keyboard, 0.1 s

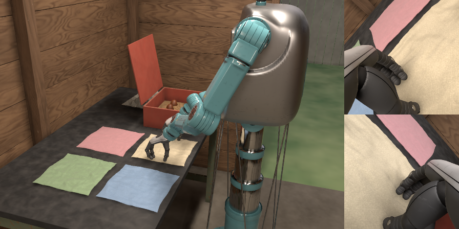R 13 802 1579, 0 100 0, -98 0 22, 45, tips 15 15 125, 21 74 125, 4 76 125. L -50 802 1385, 0 100 0, 92 1 -39, 44, tips 15 -16 125, 21 -74 125, 4 -76 125. Base. Camera 1618, 1 39 92, 100 -1 0

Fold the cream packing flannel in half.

R> x5 index 0 -1 0 L> x18 index 0 2 0
